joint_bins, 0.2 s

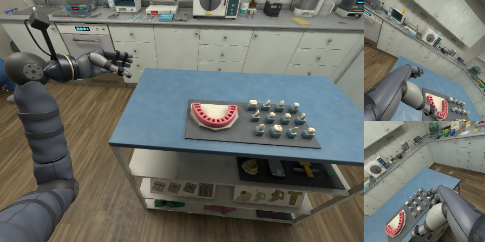R joints 83 122 -48 136 101 -58 103, 368 -386 355, 60 60 -52, 59 -78 -22, 66, tips 15 -8 124, 15 101 125, 6 44 74, -10 40 68, -21 39 61. L joints 36 22 11 116 58 -86 66, 566 211 290, 26 -90 -35, -96 -29 5, 96, tips 15 12 123, 21 -106 124, 4 -106 125, -13 -107 122, -28 -104 102. Torso joints 692. Camera 130 8 524, 69 7 -72, 10 -100 0

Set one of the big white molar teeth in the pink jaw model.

123 116 118 124 119 141 122 132 128 134 128 128 122 128 128 128 128 128 128 128 128 128 128 128 128 128 128 128 128 128 255 128 128 128 128 128 128 128 128 128 128 128 128 128 128 128 128
